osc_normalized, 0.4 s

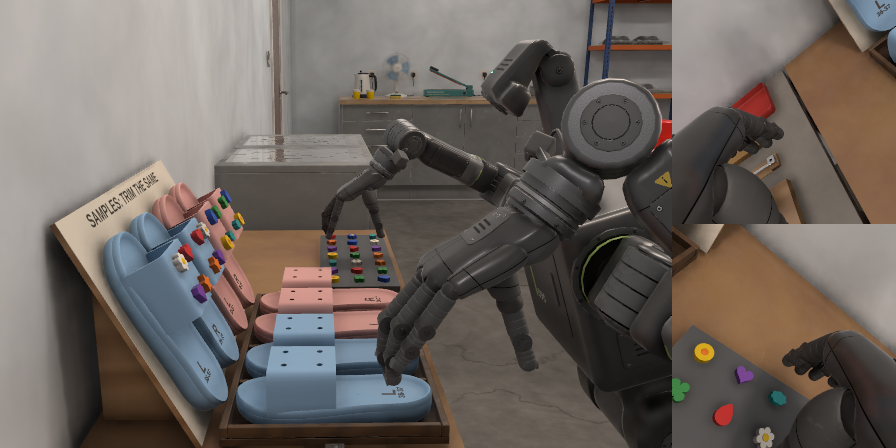R 410 -418 81, 0 1 -100, 100 -2 0, 95, tips 15 -8 124, 21 102 126, 4 102 126, -13 103 121, -27 98 106. L 362 416 185, 0 0 -100, -100 0 0, 96, tips 15 12 123, 21 -106 124, 4 -106 125, -13 -107 122, -28 -104 102. Base. Camera 479 936 432, -2 -97 -24, -100 2 0

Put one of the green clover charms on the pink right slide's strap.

[-0.036, 0.018, 0.025, -0.005, -0.010, 0.000, -0.98, 0.000, 0.000, 0.000, 0.000, 0.000, 0.000, 0.000, 0.000, 0.000, 0.000, 0.000, 0.000, 0.000, 0.000, 0.000, -0.040, 0.020, 0.006, -0.005, -0.010, 0.000, -1.00, 0.000, 0.000, 0.000, 0.000, 0.000, 0.000, 0.000, 0.000, 0.000, 0.000, 0.000, 0.000, 0.000, 0.000, 0.000, -0.328, 0.170, -0.004]
